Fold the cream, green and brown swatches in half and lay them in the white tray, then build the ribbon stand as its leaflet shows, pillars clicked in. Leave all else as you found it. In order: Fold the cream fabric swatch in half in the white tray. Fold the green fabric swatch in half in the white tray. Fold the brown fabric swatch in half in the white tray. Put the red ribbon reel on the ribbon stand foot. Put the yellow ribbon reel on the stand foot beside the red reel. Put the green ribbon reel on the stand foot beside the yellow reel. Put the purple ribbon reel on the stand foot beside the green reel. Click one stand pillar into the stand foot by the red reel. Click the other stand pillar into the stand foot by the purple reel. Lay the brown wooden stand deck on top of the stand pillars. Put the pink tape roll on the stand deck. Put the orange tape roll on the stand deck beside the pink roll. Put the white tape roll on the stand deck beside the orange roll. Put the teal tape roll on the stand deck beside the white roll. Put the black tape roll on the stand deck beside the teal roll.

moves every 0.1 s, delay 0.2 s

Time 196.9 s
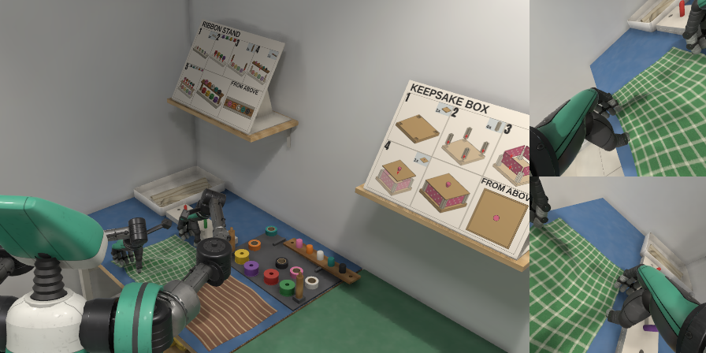C527 R439773663499600497427502569044t515518624i521576625m504576625r487577622l472579609e469724567 L399774627500600504560503420044t515483625i521424625m504424625r487423622l472421609e334727575

R502508498500501500500e505500498 L499508501500503500500
R502510498 L499510501500503500500
R502509498500501500500 L499510501500503500500
R501509498 L499510500e497501500
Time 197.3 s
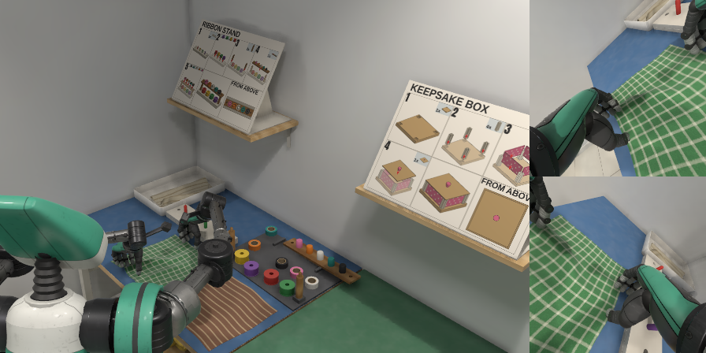C527 R440776663499600497428502569044t515518624i521576625m504576625r487577622l472579609e470725567 L399777628500600504557503418044t515483625i521424625m504424625r487423622l472421609e333728575

R501509499 L499509500
R500508499 L500507500
R500506500 L500505500
L500503500
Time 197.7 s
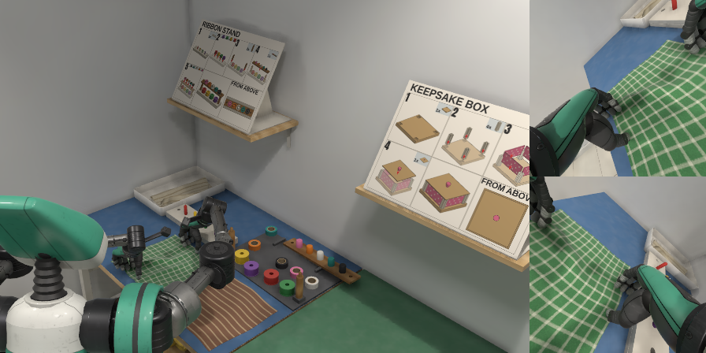C527 R440780662499600497428501569044t515517624i521576625m504576625r487577622l472579609e471727566 L398781628500600504556503417045t515483625i521424625m504424625r487423622l472421609e332729575

Rm500501501 L500503500
hold
Rm501501501 Lt500500499
L500503500500500500500
Rt500505500i500495500m500496501r500495500l500494500 Lt500494500i500505500m500505500r500506500l500505500
Rt500510500i500490500m500490501 L500503501t500492500l500510500
R500505499t501512498i500495499m500498500r500495500 L500503501t500490501i500505500m500505500r500506500
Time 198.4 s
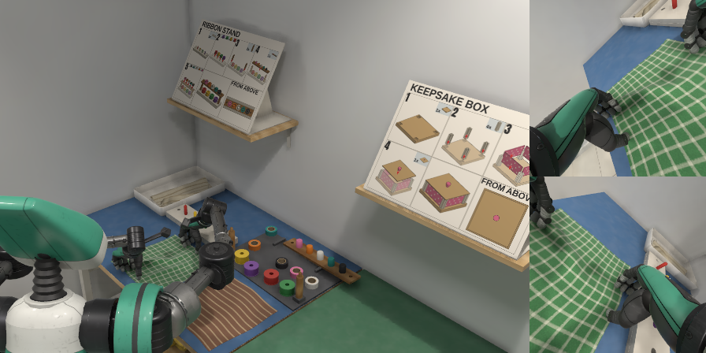C527 R440780662499600498428501570044t515517624i521576625m504576625r487577622l472579609e471727566 L398781628501600504556502417044t515483624i521424625m504424625r487423622l472421609e332730575

Rt502525494i500489498m500493498r500495500l501496500 Lt501500500i500505500m500505500r500506500
Rt503532488i500484495m501488496r500494500l501494500 Lt500501500i500505500m500505500
Rt502525490i500486496 Lt501486497i500507498m500503499r500505500l501503500
Rt498485505i500505502m500503501r500498500l500498500 Lt502472493i500511497m500505498
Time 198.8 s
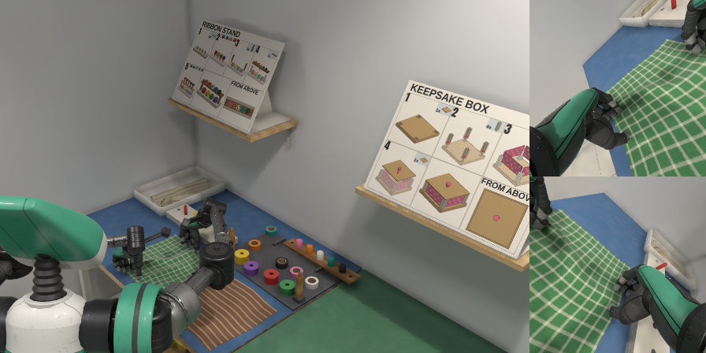C527 R440780662499600498428501569018t516536621i521565624m504573624r487570622l472572609e471727566 L399781628501600503555502417036t515481625i521431626m504431625r487432622l472431609e332730575

Rt499487507i500504503m500503502r500497500l500497500 Lt504461487i500515495m500507497
Rt500498502i500498500m500500501 Lt503470489i500512496m500507498r500503500l500503500
Rt501510497r500497500l500497500 Lt501489496i500507498r500504500l500504500
Rt500506499i500498500m500499501r500497500l500497500 Lt500498501i499505500m500502501r500505500l500505500
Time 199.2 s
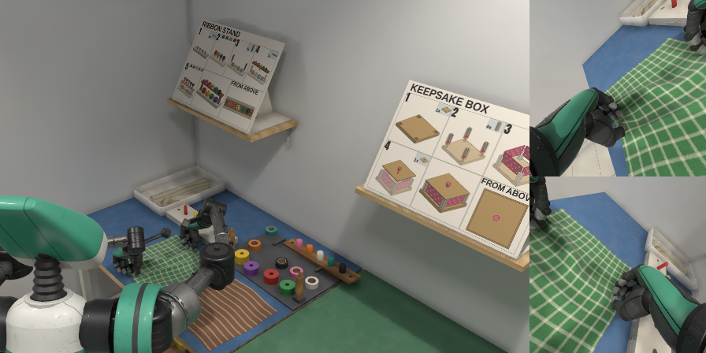C527 R440780662499600497428501569012t516537622i521560624m504567623r487565622l473567609e471727566 L398782628501600503556502417002t517456618i521442623m504438623r487435622l473433609e332730575

R501503500t499497502i500501501m500501502 Lt500503502i499504500m500500501r500504500l500504500
Rt499482504i500509502m499501502r500504500l500504500 Lt499505503i499503500m500500501r500504500l500504500
Ri500510502m499501502 Lt499506503i500502500m500500501r500504500l500504500
Ri500510502m499501502 Lt499508503i500500501
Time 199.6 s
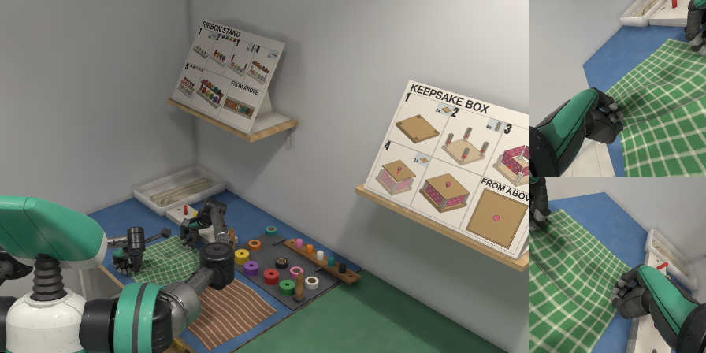C527 R440780662499600498428501569005t516542621i521558624m505566624r487562622l473564609e471727566 L398782628501600504556503417000t516456620i521441624m504440623r487441622l473439609e332730575

Rt499493502i500508502 Lm500500501
Rt499495501i500507501m500501502 Lt500505502r500501500l500501500
R500501501500500500500t500495501m500502502 L500501501
Lr500501500l500501500
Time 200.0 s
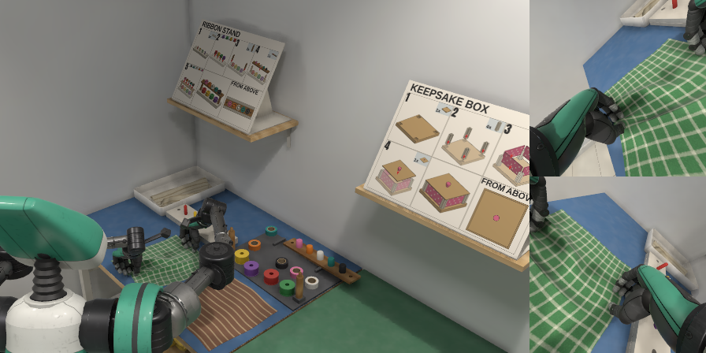C527 R440780662499600498428501569022t515529624i521566625m504566625r487567622l473569609e471727566 L398782628501600504556503417006t516463622i521443625m504440624r487444622l473442609e332730575

Rt500496501i500501500 Lt500502501m500501501r500501500l500501500
Ri500496500 Ll500501500
Rm500504502 Li500501500r500501500l500501500
R501501500t500493500i500501499m500509501r500505500l500505500 L501501500i501500500
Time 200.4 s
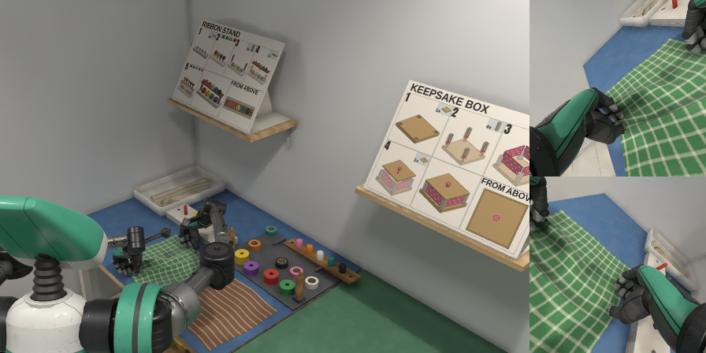C527 R440780662499600498428501569027t515526624i521571626m504565625r487567622l473569609e471727566 L398782628501600504556503417007t515463623i521442625m504441625r487445622l472443609e332730575

R501500500t500486500i500508500m500516501r500510500l500510500 L500499500t500506501i500496501m500495501r500494500l499494500
R501498500t500484500i500510500m500520500r500511500l500510500 L499496501t500512501i500488501m500489501r500490500l499487500
R501495499499500500500t500487499m500517499l500507500 L498493503t500515501i500485500m500487500r501485500l499485500
R501493499t500499500m500512499 L497491504m500490499r501490499l499487500
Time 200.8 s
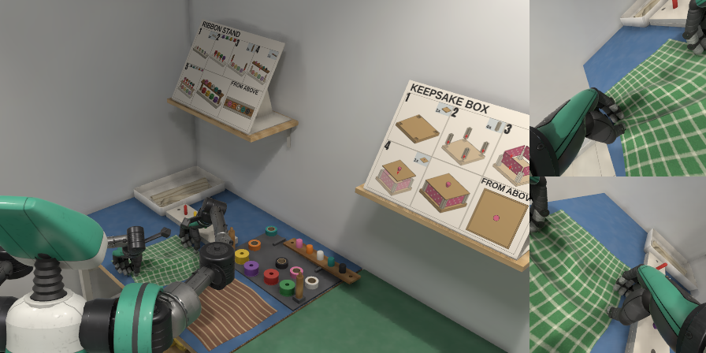C527 R440779662499600498428501569041t515517625i521573625m504573626r487574622l472576609e471727566 L398781628501600504556503417011t515466624i521440625m504439625r487443622l472441609e332729575

R501493499499501499500t500504500m500501500 L497491503r500490500l501492500
R501495499m500494500 L498493502
Rt500503500m500492500
Rm500494500
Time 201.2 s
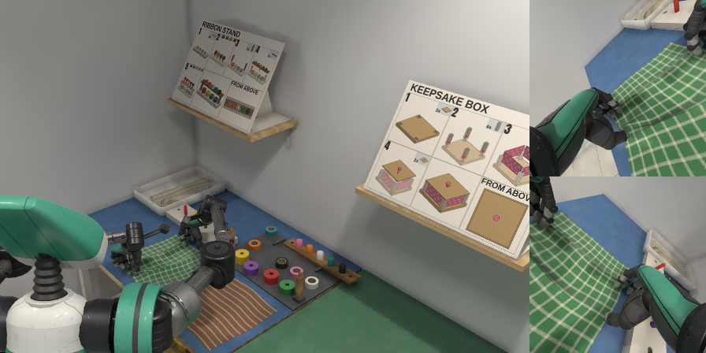C527 R441777662500600496429502570054t515513625i521578626m504586625r487579622l472580609e471725566 L397778630501600504556503417037t515479625i521427625m504427625r488429622l472425610e331728575

hold
hold
hold
L499501500
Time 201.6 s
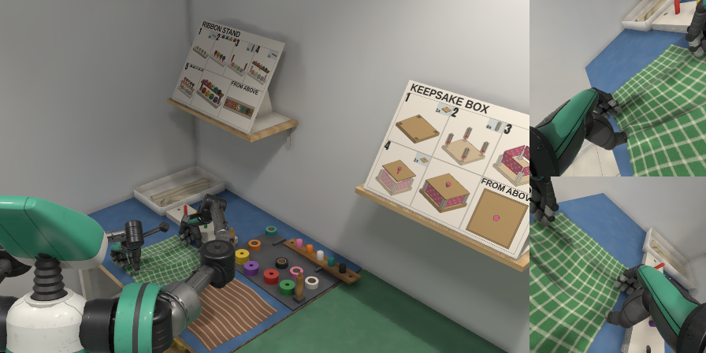C527 R441777662500600496429502570049t515515625i521578626m504579625r487579622l472580609e471725566 L397778630501600504556503417038t515479625i521427625m504427625r487426622l472425610e331728575

L499503500499500500500
L499504501
L499505502
L498505502
L498506502
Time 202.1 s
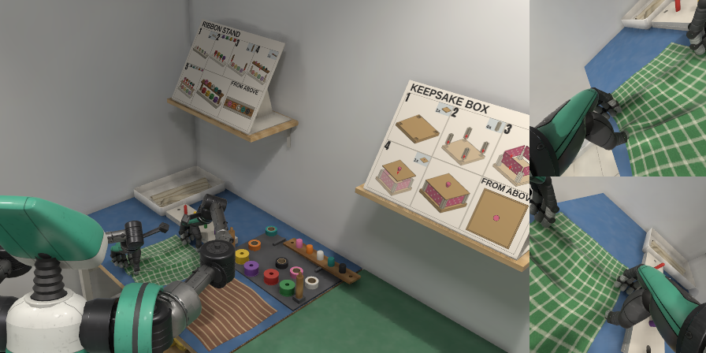C527 R441777662500600496429502570049t515515625i521578626m504579625r487579622l472580609e471725566 L397779630501600503556502417038t515479625i521427625m504427625r487426622l472425610e331729575

L498505502
L498506502m500499501
L498505502m500499501
L498504501
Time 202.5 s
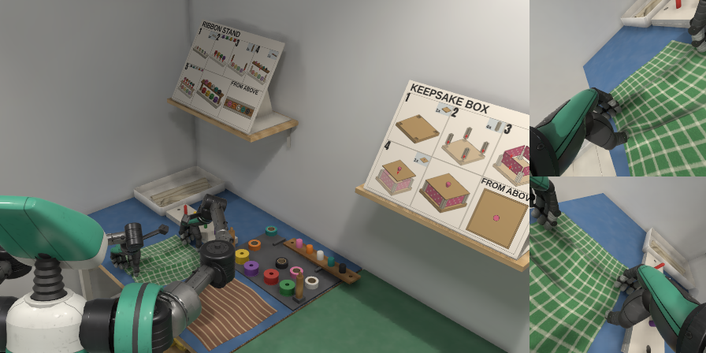C527 R441777662500600496429502570049t515515625i521578626m504579625r487579622l472580609e471725566 L396781631501600503556502417038t515480625i521427625m504427625r487426622l472425610e331730575

Lt500499500
hold
hold
L500505500t499493500i500504501m500506500r500506500l500504500
Lt500488500i500510501m500511500r500511500l500510500
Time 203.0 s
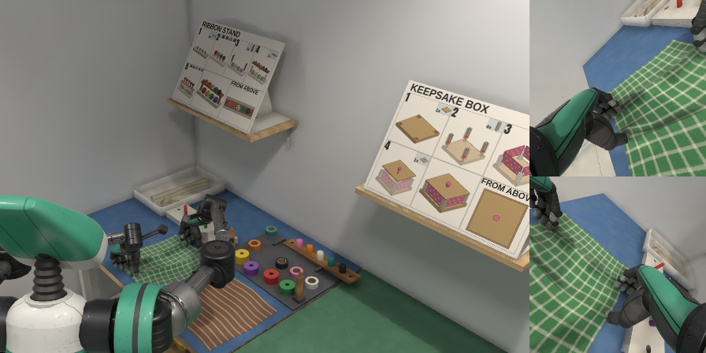C527 R441777662500600496429502570049t515515625i521578626m504579625r487579622l472580609e471725566 L396781632501600503556501417039t515481625i521427625m504427625r487426622l472425610e331730575

Lt500491499i500503500m500502500r500505500l500505500
L499505500t502476494i499510497m500505498r500505500l500506500
Lt504463487i499516494m500509496r500505500l500505500
Lt504462486i499517495m500511497
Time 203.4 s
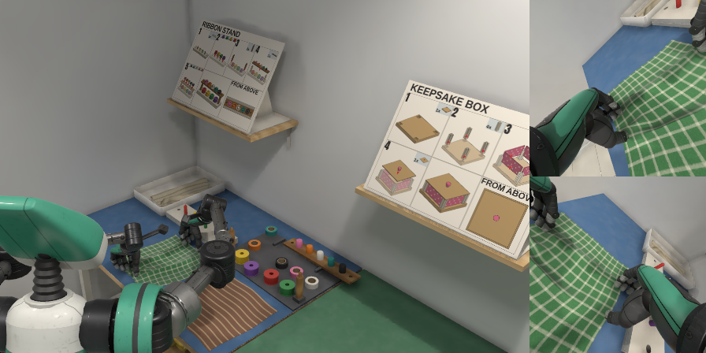C527 R441777662500600496429502570049t515515625i521578626m504579625r487579622l472580609e471725566 L396781631502600502555501417028t515476625i521434625m504433625r487434622l472432610e331730575

Lt502479491
Lt502485493r500502499l500502500
Lt501488495i500509497m501504499r500503500l500503500
L500503500500500500500t501492497i500507498l500503500
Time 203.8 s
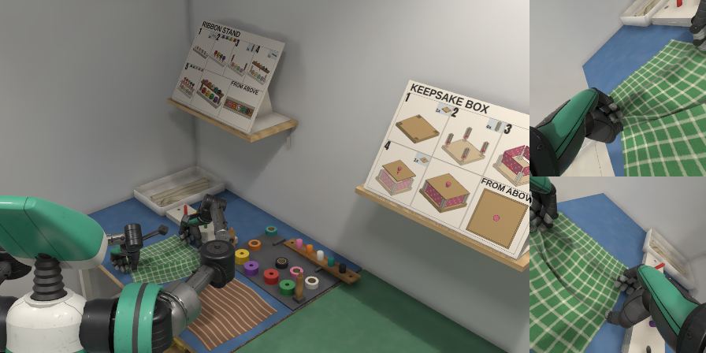C527 R441777662500600496429502570049t515515625i521578626m504579625r487579622l472580609e471725566 L396782632501600503556502417000t516456620i520441624m504441623r487440622l472437610e331730575

Lt500497499i500505499m500502500r500503500l500503499
Lt500501501i500503500m500501501
Lt499503502i500502500
R501500499t500502500i500498500m500499500r500499500l500499500 Lt500496499i500506499m500502500l500501500
R502501498t500507499i500496499m500498499 L500503499t502484493i500511496m500505498r500501500
R503501496500501500500t500502500i500498500m500499500 Lt503477489i499514495m500507498
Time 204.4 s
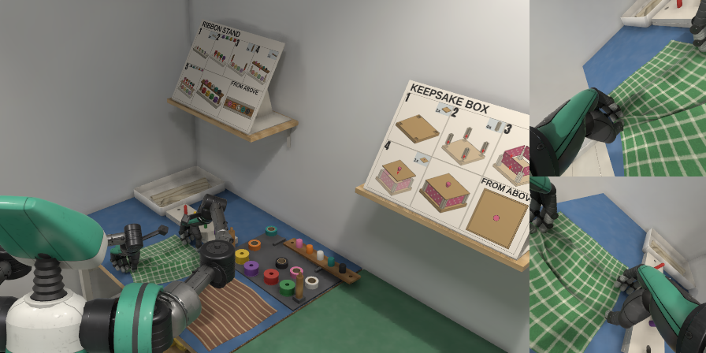C527 R441777662500600496429502570049t515515625i521578626m504579625r487579622l472580609e472725566 L396782632501600503556502417002t516458621i521441624m504441624r487443622l472441609e331730575

R504502493i500501500m500499500
R505502492500502500500 Lt503478489i499514495r500501500l500501500
R506503492 Lt503477488i500516494m501508497r500502500l500502500
R504504494500502500500
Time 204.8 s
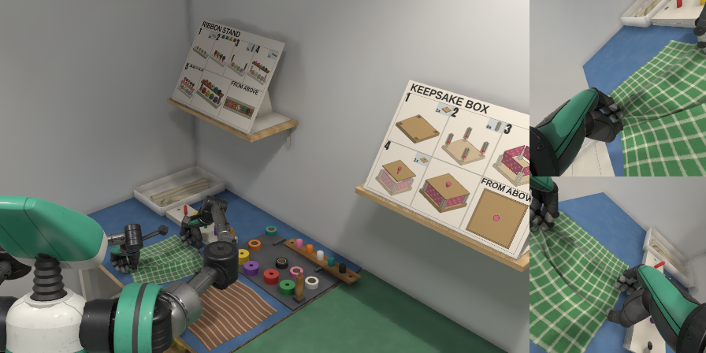C527 R442777660500600496429502571044t515518624i521576625m504577625r487578622l472580609e476725564 L396782632501600503556502417000t516456621i520441624m504442624r487444622l472442609e331730575

R502507496
R501508499 Lm500508497r500501500l501501500
R500508500 Lt503476488
R500506500 Li499517494
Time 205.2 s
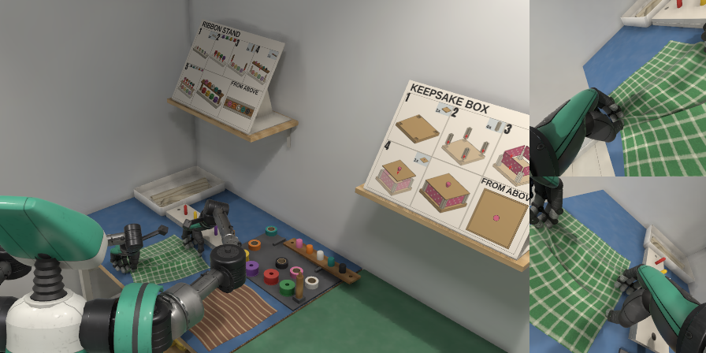C527 R444780658500600496431502572045t515517624i521577625m504577625r487578622l472580609e479726562 L396782631501600503556502417000t516456621i521442625m505443624r487446622l472444609e331730575

Lm500508497r500501500l500501500
Lm500509496
Rm500501501 Lt503476488i498518493r500501500l500501500
Lr500501500l500501500
Lm501509496
Rm500501502 Lt503476487
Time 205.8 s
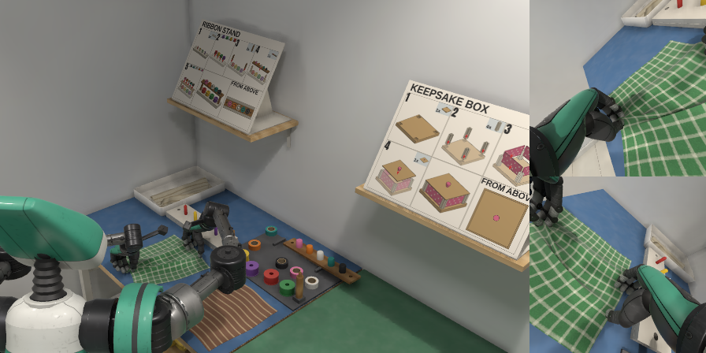C527 R443780658500600497431502572045t515517624i521577625m504576625r487578622l472580609e479726562 L396781631501600503556502417000t516455622i524442625m504443625r487448622l473446609e331730575

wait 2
R500504500t500505500i500495500m500496501r500495500l500495500
R500503500t501512498i500494499m500497499r500493500l500493500
R500500500t502525494i500487498m500493498r500493500
R500497500t503531490i500484496m500490497r500494500l500495500
R498496502t501519494i500489498m500491499r500496500l500496500
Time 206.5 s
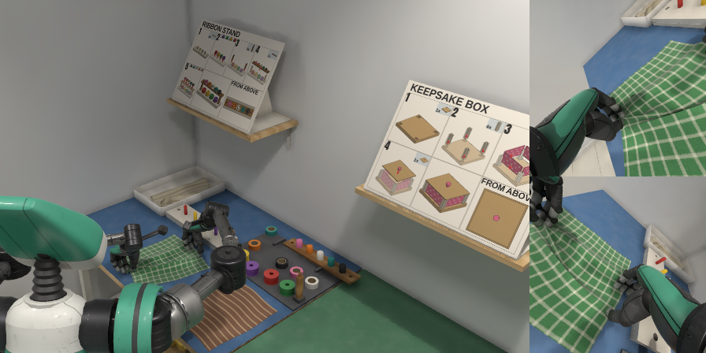C527 R443780658500600497431502572034t516524624i521572625m504575625r487573622l472574609e479726562 L396782631501600503556502417000t517455622i524442625m505443625r487448622l473446609e331730575

R496497505t498482505i500508502m500502502r500502500l500502500
R496499505
R497500504500500501500
Rm500502500
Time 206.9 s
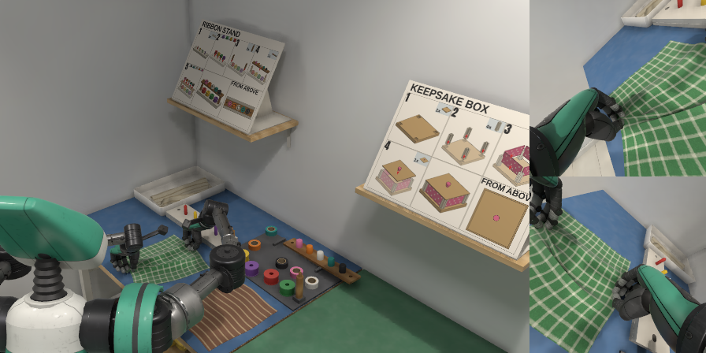C527 R442779659500600497431502572016t516536622i521565624m504568625r487570622l472572609e477726563 L396782631501600503556502417000t516455622i524442625m505443625r487448622l473446609e331730575

Rt500498500
L500500500500500500500
hold
hold
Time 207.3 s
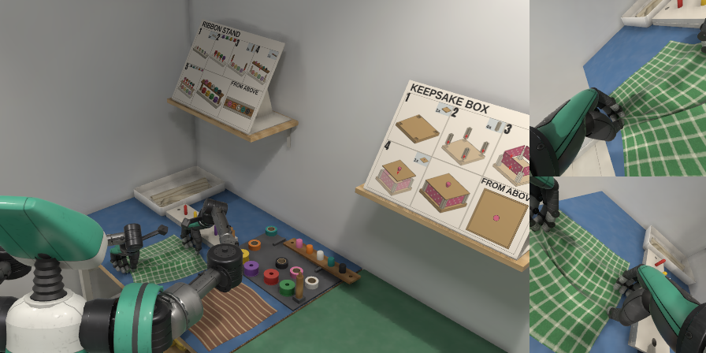C527 R442779659499600497431502572035t515522624i521572625m504572625r487572622l472574609e476726563 L396781631501600503556502417000t516455622i524442625m505443625r487448622l473446609e331730575

Lm500509496
hold
Lt503475487r500501500l500501500
R500501500
R499504500
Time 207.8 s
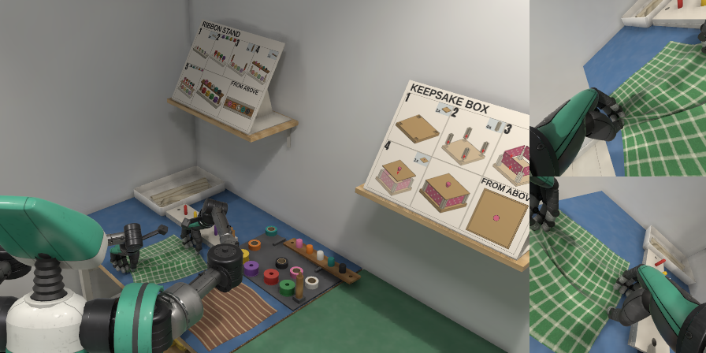C527 R442779659499600497431502572035t515522624i521572625m504572625r487572622l472574609e477726563 L396781632501600503556502417000t516455622i524442625m504444625r487448622l473446609e331730575

R499505500
R499506500501500500500 Li496518492m500510496
R500505500
hold
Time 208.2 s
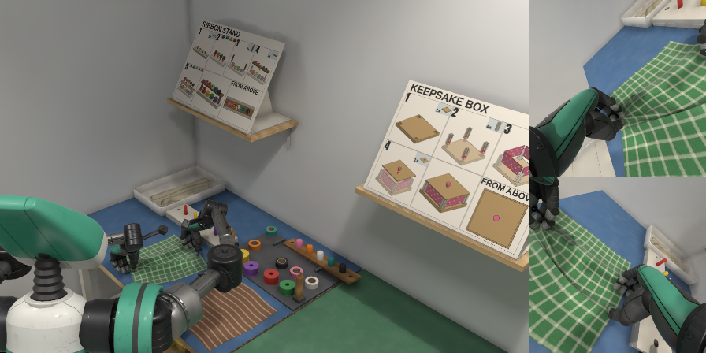C527 R441780660499600497431501572035t515521624i521572625m504571625r487572622l472574609e477727563 L396781632501600503556502417000t516455622i523442626m504444625r487449622l472447609e331730575

Rm500501501 Li498519492
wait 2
Rt500504500i500497500m500498501r500496500l500497500
R500505499500500501500t500505500i500495500m500496500r500494500l500495500
Rm500495500r500494500l500495500
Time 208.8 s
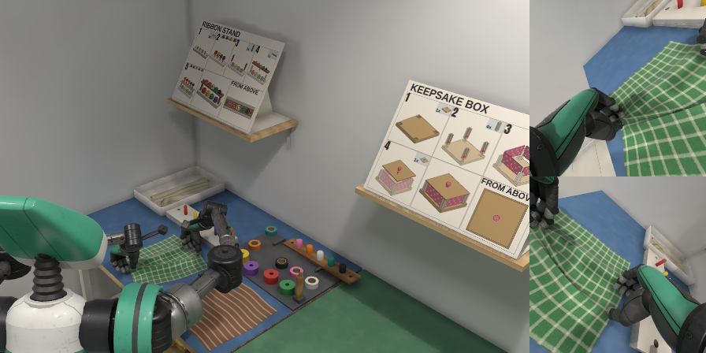C527 R441780660499600498431501572035t515521624i521572625m504571625r487572622l472574609e477727563 L396781631501600504556502417000t516455622i523442625m503445625r487449622l472447609e331730575

R500505499500500501500t500506500i500495500m500495500r500494500l500495500
R500505500t500501500i500495500m500495500l500495500
R500505500501500501500t501503500i500499500m500499500r500496500l500495500
Rt501516496i500494498m500496498r500496500l500495500
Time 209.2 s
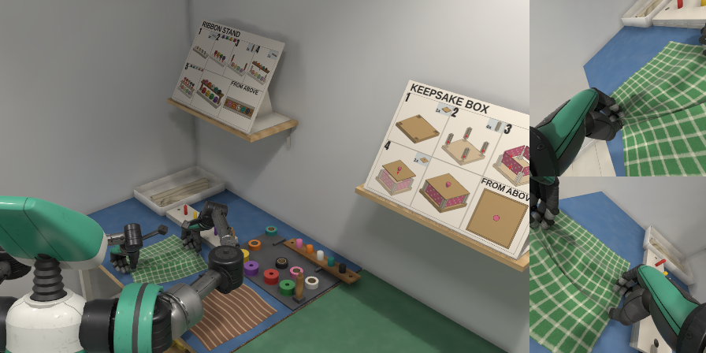C527 R442780659498600498431500572029t515522625i521566625m504567625r487564622l472568609e477727563 L396781631501600504556502417000t516455622i523442625m503445625r487449622l472447609e331730575

Rt503529491i500488496m500493497
Rt504537486i499484494m500491497
Rt503528489r500499500l501498500
Rt502514494i499492497m500496499r500498500l501497500
